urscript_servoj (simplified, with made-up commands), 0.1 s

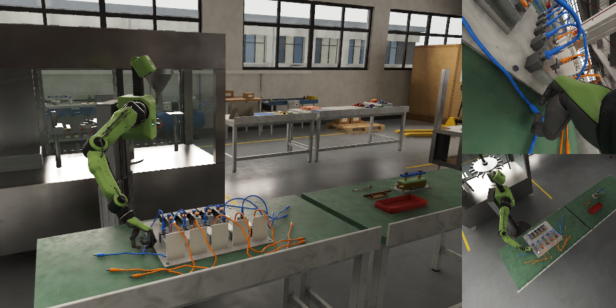R joints -42 68 65 11 44, 269 -669 864, 9 -41 -91, 98 19 1, 9, tips 17 30 106, 18 64 108, 7 44 74, -10 41 66. Torso joints 820. Base. Camera 754 -2031 1629, -9 97 -24, 100 9 1
servoj([-0.7408, 1.1952, 1.1354, 0.1996, 0.7684])
rq_move(230)
set_thumb([0.017, 0.030, 0.106])
set_index([0.018, 0.064, 0.108])
set_middle([0.007, 0.044, 0.074])
set_ring([-0.010, 0.041, 0.066])
set_torso([0.820])
set_base([0.000, 0.000, 0.0000])

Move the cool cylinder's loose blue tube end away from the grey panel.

servoj([-0.6962, 1.1434, 1.1189, 0.1859, 0.7029])
set_index([0.017, 0.064, 0.108])
set_base([0.000, 0.000, 0.0002])
